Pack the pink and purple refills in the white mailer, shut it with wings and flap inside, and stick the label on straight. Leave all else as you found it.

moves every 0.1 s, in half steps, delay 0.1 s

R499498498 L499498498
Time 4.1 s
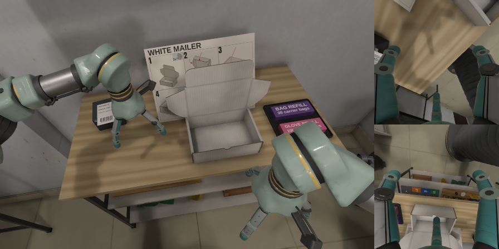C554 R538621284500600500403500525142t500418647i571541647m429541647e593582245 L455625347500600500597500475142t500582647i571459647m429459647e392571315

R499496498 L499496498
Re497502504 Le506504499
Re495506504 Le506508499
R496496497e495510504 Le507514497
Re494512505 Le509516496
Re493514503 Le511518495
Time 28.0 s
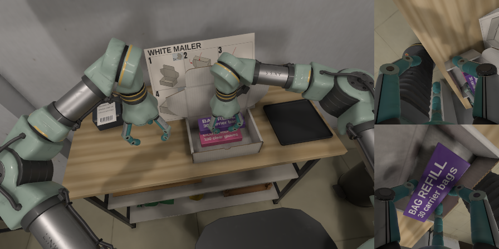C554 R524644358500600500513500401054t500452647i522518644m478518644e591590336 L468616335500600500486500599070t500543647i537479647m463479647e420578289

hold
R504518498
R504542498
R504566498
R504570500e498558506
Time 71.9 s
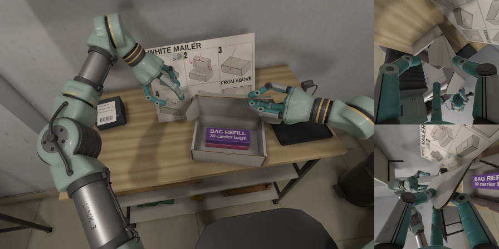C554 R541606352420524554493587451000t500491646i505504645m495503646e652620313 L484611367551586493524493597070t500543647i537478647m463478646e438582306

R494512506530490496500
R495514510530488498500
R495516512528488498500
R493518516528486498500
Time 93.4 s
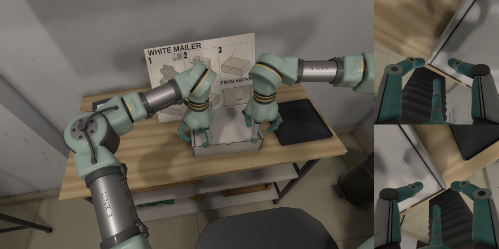C554 R553641351505600492553491416060t500463646i533520646m467519646e617578330 L499641346496600494538507592046t500530647i528484647m473485647e441584308

R527464527493530516500t500505500i496497500m504498500 L374488503537478488500t500488496i486508495m515508494
R528476533493532518500t500504500i496498500m504498500 L370500505539476488500t500497500i496502500m503502500
R526478533493532518500t500504500i496498500m504498500 L368504505539476488500e384548398
R526478533495532518500t500504500i496498500m504498500 L370504505539476488500t500497499i496502499m504503499e394556394
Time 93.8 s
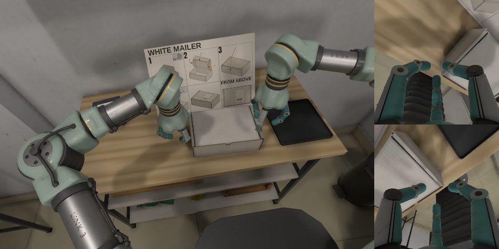C554 R557635355494599489540492408049t500469646i529516646m471517646e624580328 L479639348502599514526486595026t500521646i519489645m482490645e421589294

R528478531495532518500t500504500i496498500m504498500 L370502503541476488500t500501501i501499501m499499501e404554387
R528478529495532518500t500504500i496498500m504498500 L370502503541474488500t500502501i501499501e416554386
R528480529495532518500t500504500i496498500m504498500 L370502503541474488500t500503501e425546382
R523482525495528516500t500504500i496498500m504498500 L372504505539476488500e438546385
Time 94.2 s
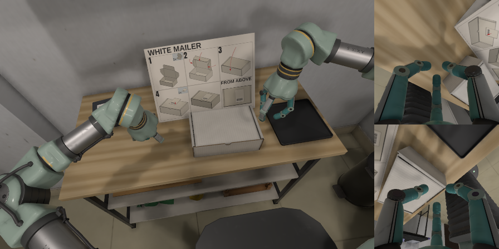C554 R561632361481597488523492403038t500474646i524514646m476514646e630582326 L458640350505593537511463592028t500522647i519489646m481489646e406597275

R519486521495522514500t500504500i496498500m504498500 L372504505539476488500
R513490511496514508500t500504500i496498500m504498500 L372504505539476488500
R508492506t500504500i496498500m504497500 L372504507539476488500
Rt500504500i496498500m504497500 L375508513539478488500
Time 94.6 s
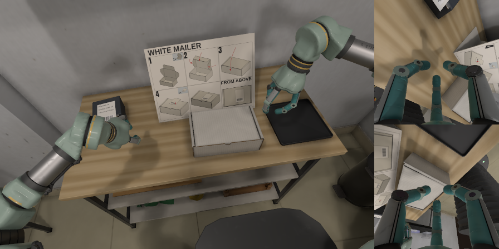C554 R563630364473595488512491401028t500479646i519512646m480512646e632584325 L437641352505582557496443582030t500523646i520488646m481489647e397604256

Rt500504500i496497500m504497500 L383516522537480488500
Rt500504500i496497500m504498500 L406526539529488488500
Rt500504500i496497500m504498500 L433536556519496489500
Rt500504500i496498500m504498500 L459538562510502491500
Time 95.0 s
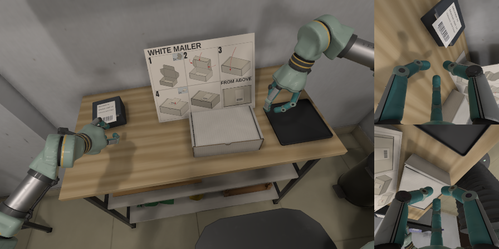C554 R563630364473595488511491401018t500484646i515509646m485509646e632584325 L418644356504569572484430569030t500523646i520488646m481488647e396608247

Rt500504500i496498500m504498500 L477536557506504494500
Rt500504500i496498500m504497500 L490524539
Rt500504500i496497500m504497500 L497510518502502498500
Rt500504500i496497500m504497500
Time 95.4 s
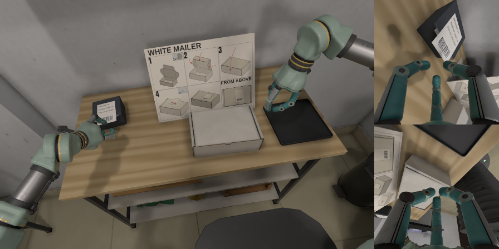C554 R563630365473595488511491401007t500489646i511506647m489506647e632584325 L414650366508567574482428567030t500523646i520488646m481488647e397611252

Rt500504500i496497500m505498500 L502496498
Rt500504500i495498500m505498500
Rt500501500i498499499m502499499
Rt500504498i494497497m506496497
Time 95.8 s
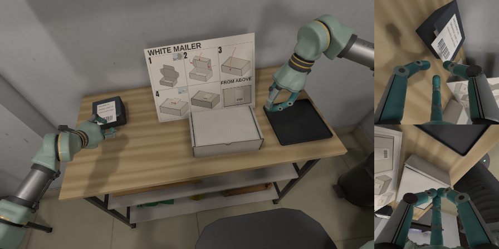C554 R563630364473595488511491401000t500492647i507504647m493504647e632584325 L414650366509567574482428567030t500523646i520488646m481488647e397611252

Rt500505497i494496496
R504498498t500505498 L506496500
hold
R504498500
hold
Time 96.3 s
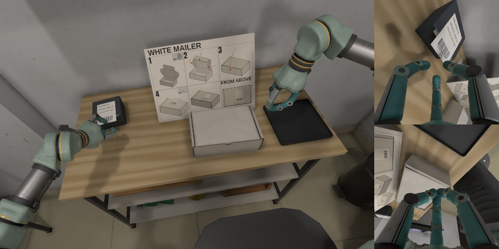C554 R564630365473595488511491401000t500493647i507504647m493504647e633584325 L414650366509567574482428567030t500523646i520488646m481488647e397611253

hold
hold
L497506510502496504500
L491516521506494508500
L488522533509492510500
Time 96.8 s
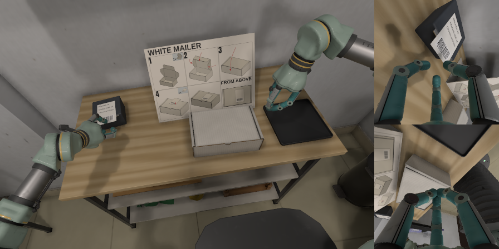C554 R564630365473595488511491401000t500493647i507504647m493504647e632584325 L414650367508566574482428567030t500523646i520488646m481488647e397611254

R502498498 L488520535511492509500
L490510535512494507500
L494504530510496507500
L497498520
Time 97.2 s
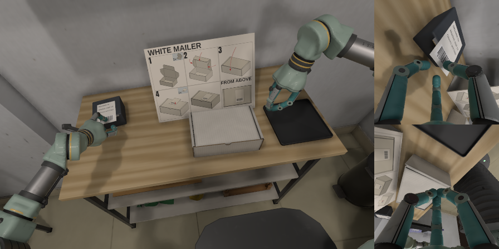C554 R564630365473595488511491401000t500493647i507504647m493504647e632584325 L412654373502562578483423562030t500523646i520488646m481488647e398614257

L499496510504498502500
hold
Rt500504498i495497497m505497497
hold
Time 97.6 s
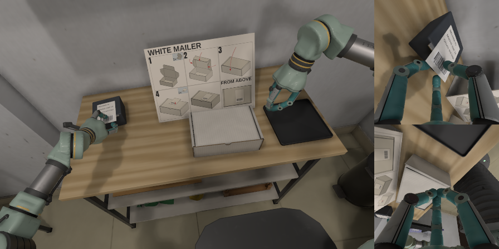C554 R564630365473595488511491401000t500493647i507504647m494504647e632584325 L411653375500560580484421560030t500523646i520488646m481488647e399615258

hold
Lt500495500i496503500m504503500
L502494500
L502490500t500495500i496503500m505503500
L502486502t500495500i496502500m505503500
L502484502t500495500i496502500m505503500
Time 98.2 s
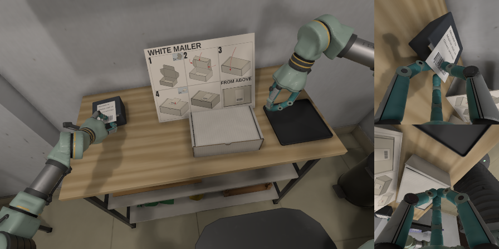C554 R564630365473595488511491401000t500493647i507504647m493504647e632584325 L411653375500560580483421560019t500518646i516491647m485491647e399614258

L502484502t500495500i495502500m505503500
Lt500495500i495503500m505503500
Lt500495500i495503500m505503500
Rm505498497 Lt500497500i495503500m506503499
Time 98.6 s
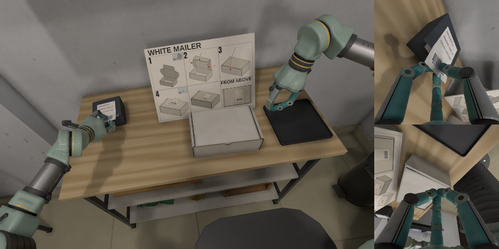C554 R564630365473595488511491401000t500493647i507504647m493504647e632584325 L411651376500560580483421560008t500512647i511494647m490494647e399614259

Rt500503498i495498497 Lt500501500i495503500m506504499
Li495503500
Lt500494497i494503496m506505495
Lt500488495i489506492m512507491
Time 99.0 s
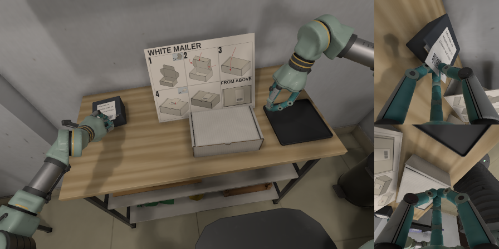C554 R564630365473595488511491401000t500493647i507504647m494504647e632584325 L411651376500560580483421560002t500512647i507497648m493496648e399614259

Lt500484492i484508488m517509487
L500488500i485508489e503492510
L500472502496500500500m516509489e503482512
L498452508492500498500t500487493
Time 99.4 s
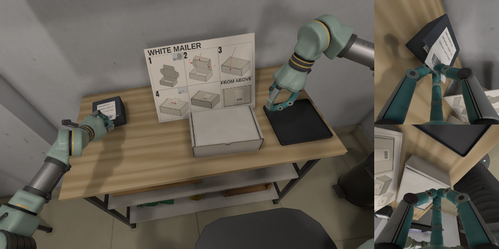C554 R564630365473595488511491401000t500493647i507504647m494504647e633584325 L411651376500560580484421559000t500509646i505497646m494497646e399613259

L499434512488500497500
L501416518482500495500
L509402522476500493500
L539404516474502493500
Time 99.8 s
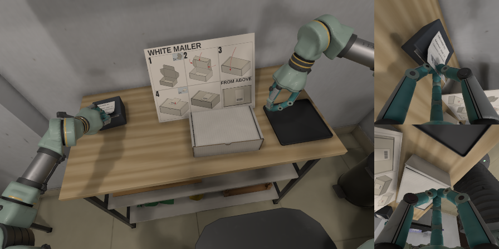C554 R564630365473595488511491401000t500493647i507504647m494504647e632584325 L410641378501566575482426565000t500509646i505498645m494497646e401607265

L578422500476506493500
L613446482480508495500
L631464471484508497500
L636472467486508497500
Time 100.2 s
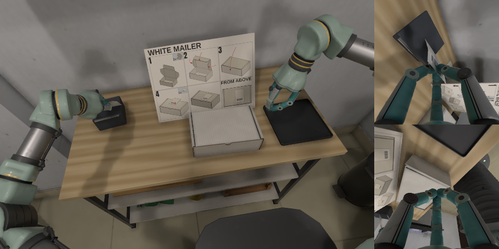C554 R564630365473595488511491401000t500493647i507504647m494504647e632584325 L422629378506575566482436575000t500509646i505498645m494497646e404600272

L638474466486508497500
L638476466486510495500
L638476468486510497500
L638476468488510497500
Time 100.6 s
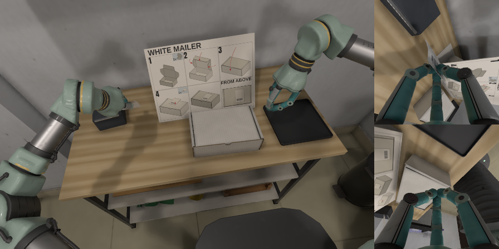C554 R564630365473595488511491401000t500493647i507504647m494504647e632584325 L445626373510580559484442580000t500509646i505498645m494497646e408596278

Ri495497497 L640478468488508497500
L641482470488508497500e547468560
L641486474490506497500
L641492478
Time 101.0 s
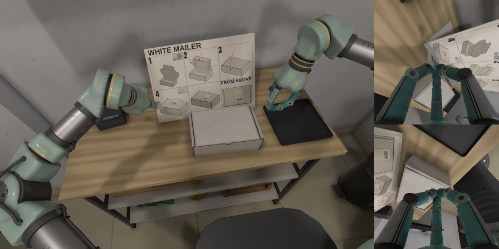C554 R564630365473595488511491401000t500493647i507504647m494504647e633584325 L467623368514583553487448585000t500509646i505498645m494497646e415590287

L643496482496502498500
L643500486496502498500
L644500488
L644502488
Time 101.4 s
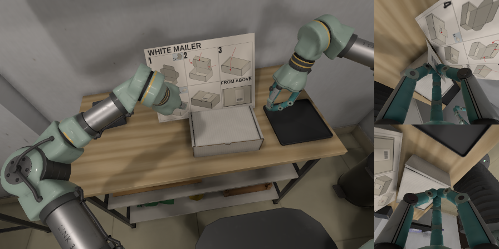C554 R564630365473595488511491401000t500493647i507504647m494504647e633584325 L490623366516585551488451586000t500509646i505498645m494497646e426587298

Rm505497497 L644502488498500498500
L642504488
L638502488498500498500
L624502489
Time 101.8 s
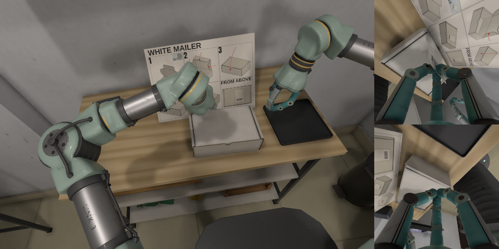C554 R564630365473595488511491401000t500493647i507504647m494504647e633584325 L514624364516585549487452587000t500509646i505498645m494497646e443585309

L604502490498500500500
L572500492
L538500494
hold
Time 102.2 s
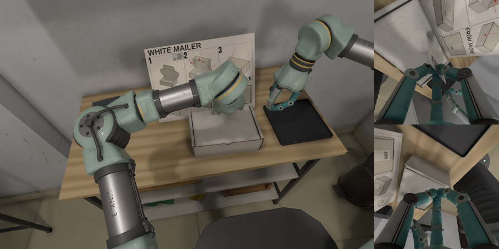C554 R564630365473595488511491401000t500493647i507504647m494504647e633584325 L530624363516586548487453587000t500509646i505498645m494497646e455583314

hold
hold
hold
hold
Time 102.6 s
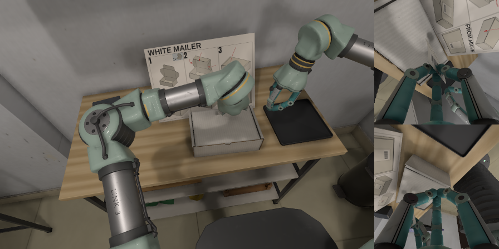C554 R564630365473595488511491401000t500493647i507504647m494504647e633584325 L531624363516586548487453587000t500509646i505498645m494497646e455583314

L496498496
hold
hold
hold
hold
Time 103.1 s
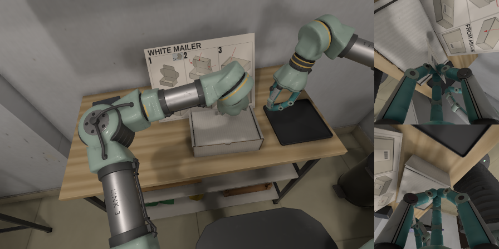C554 R564630365473595488511491401000t500493647i507504647m494504647e633584325 L531624363516586548487453587000t500509646i505498645m494497646e454583314

L500516496
R496498500 L502536492
R477502513 L503554484
R453508529 L503558478504500500500
R428514544 L502562472508500502500
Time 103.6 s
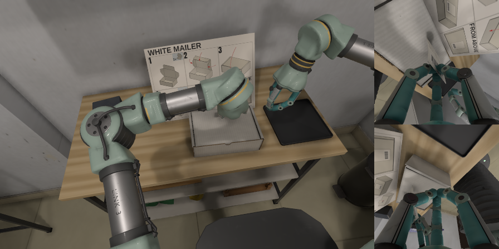C554 R563630366472595488511491401000t500493647i507504647m494504647e630584327 L531630361516586548487453587000t500509646i505497645m495497646e454588315

R415518551500502500500 L500562472512500501500
R408524545 L500554472516500501500
R410530535 L501546474518500501500
R413538519 L501532480518500503500
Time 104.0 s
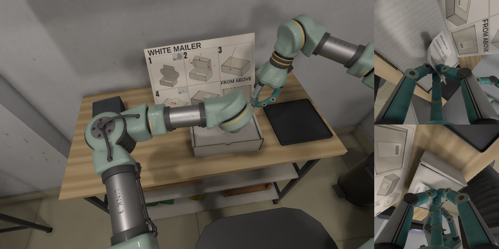C554 R550634374473595487511490401000t500493647i507504647m494504647e614586332 L531640358515583554488447584000t500509646i505497645m495497646e453593316

R418542508 L501522484518500503500
R428540502 L501514488516500503500
R438534499 L501510490516500501500
R460522498 L502506492
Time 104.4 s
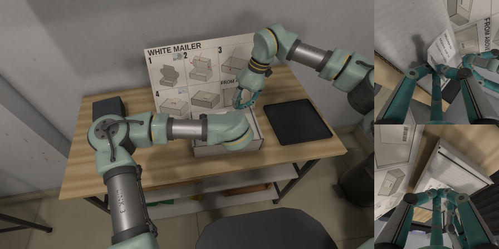C554 R537641376473595488511490401000t500493647i507504647m494504647e603590335 L531644356514577562488439578000t500509646i505497645m495497646e454595316

hold
hold
hold
hold
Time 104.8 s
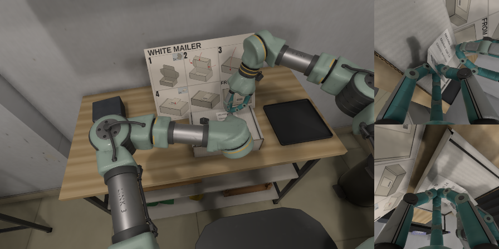C554 R533643376472595488511491401000t500493647i507504647m494504647e601591336 L531645355514575565488436576000t500509646i505497645m495497646e454595316

L500498498
hold
R498496496
hold
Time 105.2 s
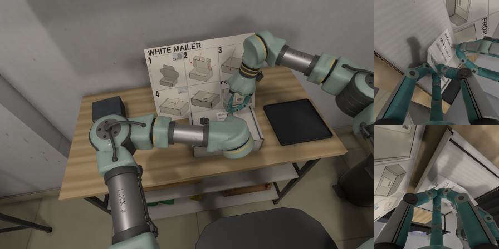C554 R533643376472595488511491401000t500493647i507504647m494504647e601591336 L532645355514575565488436576000t500509646i505497645m495497646e454595316

hold
hold
hold
R490510501
R480522503
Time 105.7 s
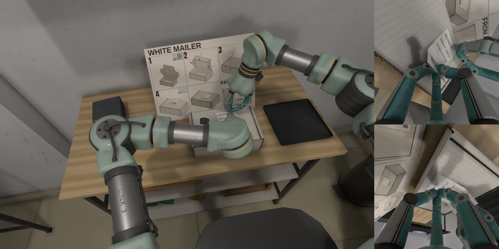C554 R532643376472595488511491401000t500493647i507504647m494504647e601591336 L532645355514575565488436576000t500509646i505497645m495497646e454595316

R476530503
R482530501
R490524497
R496516496
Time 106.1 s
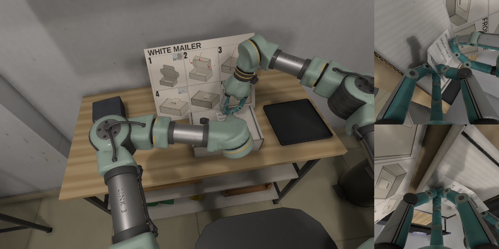C554 R529647377472595488511491401000t500493646i506504646m493504647e598594336 L531645355514575565488436576000t500509646i505497645m495497646e454595316

R500512496t500507496i490494494m510495494
R500510494t500516490i479488485m521488484
R499502490t500524483i470482474m530483473
R501492482t500524484
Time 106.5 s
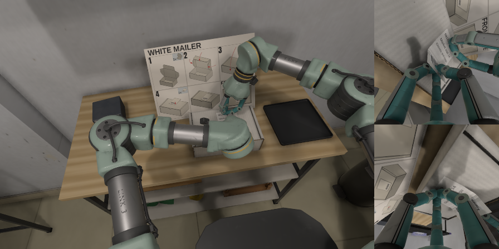C554 R529648377472595489510491401000t500495645i505504645m495504646e598594336 L531645355514575565488436576000t500509646i505497645m495497646e454595316

R500492472m530482474
R502494466
R502504470t500521487i473484478m527484478
R503512478t500524484i471482474m529483474
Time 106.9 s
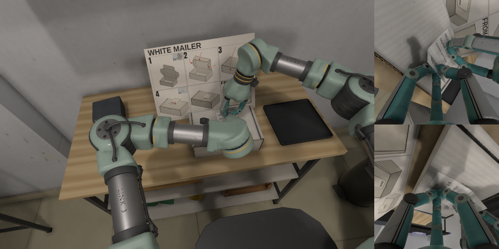C554 R529648373472595488511491401000t500495646i505504646m495504646e601594336 L531645355514575565488436576000t500509646i505497645m495497646e454595316

hold
R502510494
hold
hold
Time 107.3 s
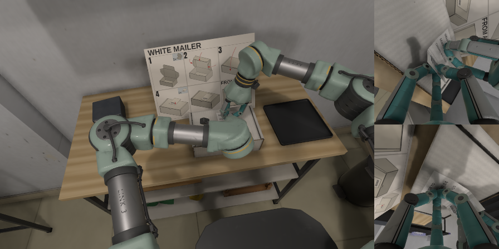C554 R529648372472595489510491401000t500495645i505504646m495504646e602594336 L532645355514575565488436576000t500509646i505497645m495497646e454595316

Lt500494497i493504495m508505495
Lt500501500i499500500m501500500
Lt500502500i501499500m499499500
Ri471482474 Lt500503500i502499500m498499500
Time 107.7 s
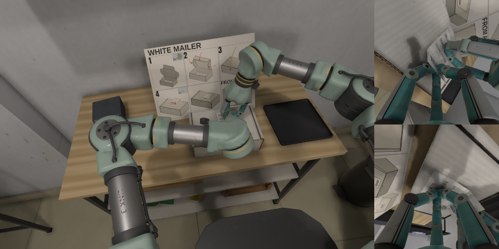C554 R529648372472595489511491401000t500495645i505504646m495504646e602594336 L532645355514575565488436576001t500511646i506497646m493496647e454595316

hold
Li502499500m499500499
Lt500499499i502499500
Lt500499500i503499501
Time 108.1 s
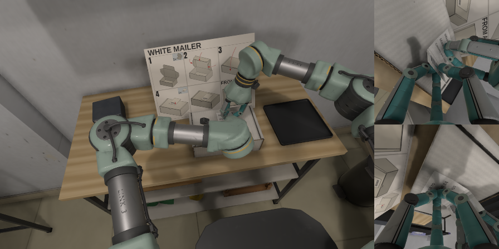C554 R529648372472595489511491401000t500495645i505504646m495504646e602594336 L532645355514575565488436576004t500512646i507496645m492495646e454595316

L499496488i503499501
L502492470494500500500
L503490450490500501500i503499501
L505488438486500499500
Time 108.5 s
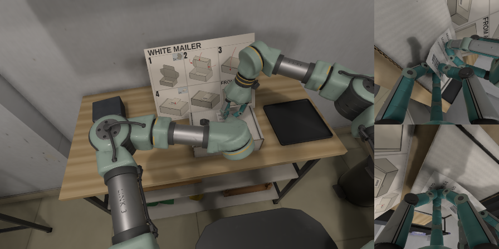C554 R529648372472595489511491401000t500495645i505504646m495504646e602594336 L532645352514576563488438578005t500512646i509495646m491495646e454594316

L499484438486500499500i499500500
R500508496 L485478445484502499500i500499500m499499500
L458468460480504499500i501499500m498499500
L427456476474508499500t500501500
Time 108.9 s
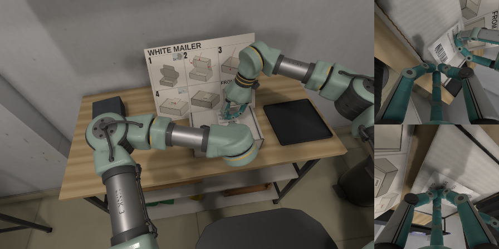C554 R529648372472595489511491401000t500495645i505504646m495504646e602594336 L530642343515581556489445583006t500511646i509495646m491494646e452591315

R500508494504502500500 L399448487472508500500i501499501m499499501
R501510490514504499500 L382446494474508499500
R501510486526508501500 L376448497478506499500
R503510480536510502500 L374452497482502499500
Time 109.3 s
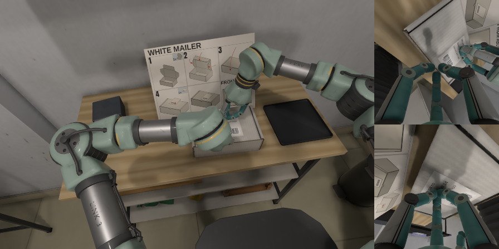C554 R529648372472596495509498400000t500495645i505504646m495504646e605594336 L512634341517589543492458590009t500512646i510494647m489493647e434589305

R503510478540512504500 L376456497484500499500
R503510476540512504500 L378456497484500499500
R502508472534512504500 L390462496486500499500
R504508464524508503500i471483475 L410468497490500499500
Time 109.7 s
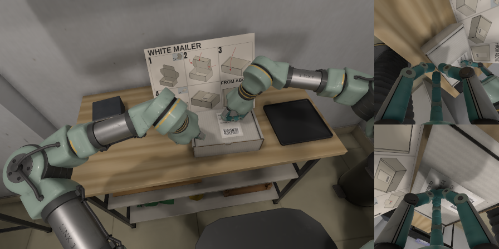C554 R530648369470594519502521402000t500494646i505503645m494503646e613595334 L492627340518592535492466594009t500512646i510494647m489493647e419588292

R504508456516506501500m530483474 L438478497494500500500
R505508450
R507508448
R507508446502500500500 L500496500
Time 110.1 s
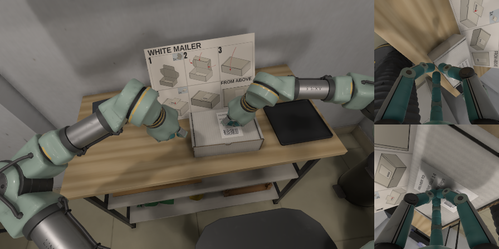C554 R530648363470591527499528404000t500494646i505503645m494503646e617594333 L484625340519593532492469595009t500512646i510494647m489493647e415587287

R507508446e508498498
R507508446
R506508456t500519488i477487482m524487481
R504508470t500512492i484492489m517491488
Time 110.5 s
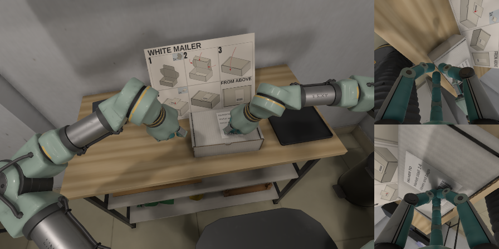C554 R530649355470591528499529404000t500494646i505503645m494503646e619593333 L484625340518593532492469595009t500512646i510494647m489493647e415587287

Rt500506497i492497496m509496495
Rt500502498i498500499m503499498 L502498498
Ri498501499m503500498
Rt500503498
Rt500503498
hold
